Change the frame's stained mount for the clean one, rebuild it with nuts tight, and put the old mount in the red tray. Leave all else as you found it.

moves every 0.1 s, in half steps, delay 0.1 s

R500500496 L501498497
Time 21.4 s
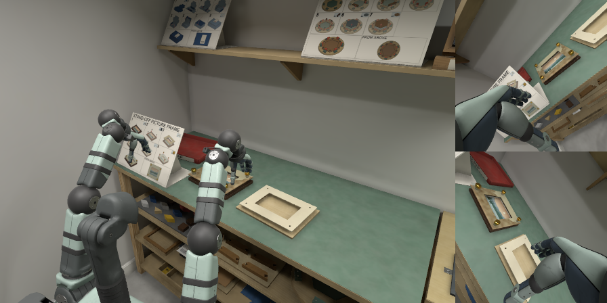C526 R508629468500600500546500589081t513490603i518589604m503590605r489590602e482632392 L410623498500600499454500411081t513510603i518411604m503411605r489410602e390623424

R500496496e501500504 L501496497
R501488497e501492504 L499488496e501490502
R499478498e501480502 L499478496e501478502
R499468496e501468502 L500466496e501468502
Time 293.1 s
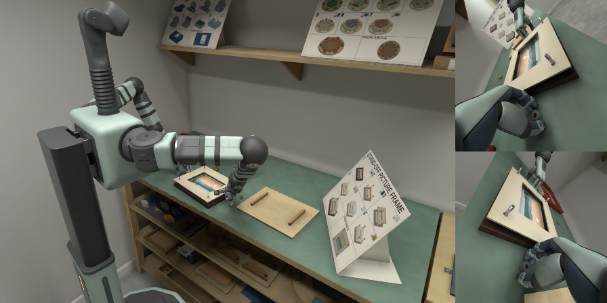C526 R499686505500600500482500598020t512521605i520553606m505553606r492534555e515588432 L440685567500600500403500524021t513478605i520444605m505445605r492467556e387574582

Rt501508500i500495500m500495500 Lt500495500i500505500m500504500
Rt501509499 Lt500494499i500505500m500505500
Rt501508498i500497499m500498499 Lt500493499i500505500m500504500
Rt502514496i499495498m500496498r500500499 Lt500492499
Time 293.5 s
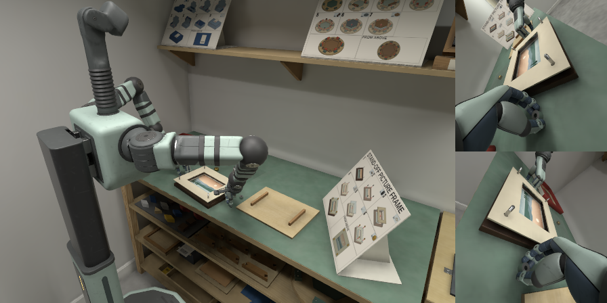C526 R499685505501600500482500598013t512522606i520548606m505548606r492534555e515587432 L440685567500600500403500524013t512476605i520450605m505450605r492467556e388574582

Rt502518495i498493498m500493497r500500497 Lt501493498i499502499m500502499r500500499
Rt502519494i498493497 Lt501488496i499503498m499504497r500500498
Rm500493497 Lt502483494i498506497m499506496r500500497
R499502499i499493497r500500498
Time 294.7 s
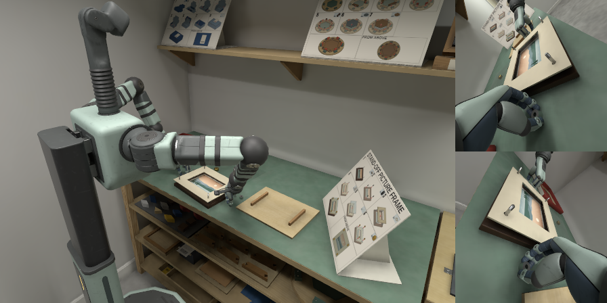C526 R500686505500600500482500598009t512525605i521547605m505547605r492534549e515587431 L440685567500600500403500524009t512473604i520451605m505451605r492466549e387574582

R497484500 L499486499
R499466499 L497468497
R497448497 L497448497
R494428497 L499426499r500499499e474442487
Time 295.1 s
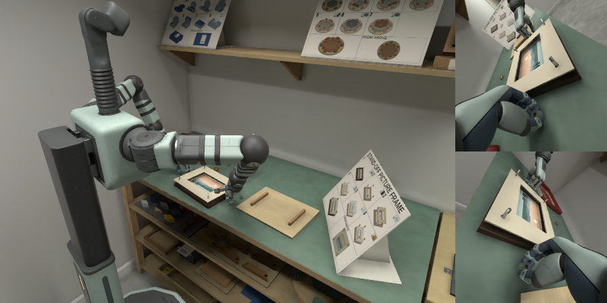C526 R500681505500600500482500598009t512525605i521547605m505547605r492535547e515583429 L440680567500600500403500524009t512473604i520451605m505451605r492466548e385568581

R489416497 L497416492e468436481
R462432497 L495432465
R435458496 L495460438
R426484496 L497484428
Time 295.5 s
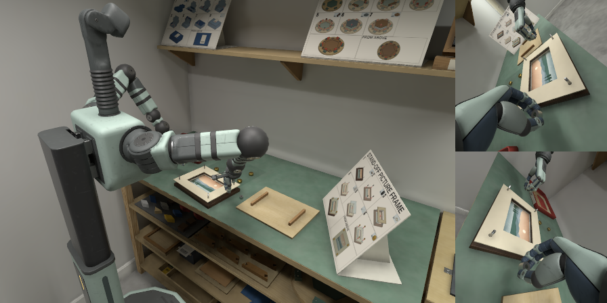C526 R492665504500600500482500598009t512525605i521547605m505547605r492535547e513576425 L440664560500600500403500524009t512473604i520451605m505451605r492465547e381557577

R433498498 L498496432
R442502497 L497500442
R450500497 L497500451
R462500497t501516495m499492496r500501499 L496500463
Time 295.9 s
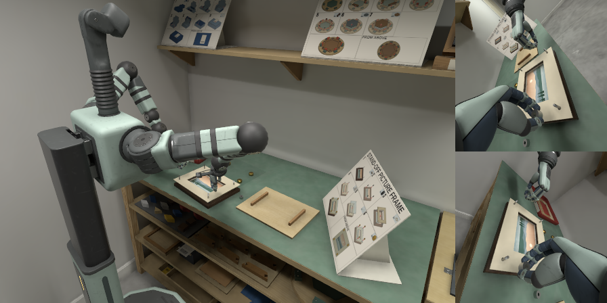C526 R480665504500600500482500598009t512525605i521547605m505547605r492535547e514575430 L440664547500600500403500524009t512473604i520451605m505451605r492465547e386556576

R472500498 L496500475
R484500499 L497500486
hold
hold
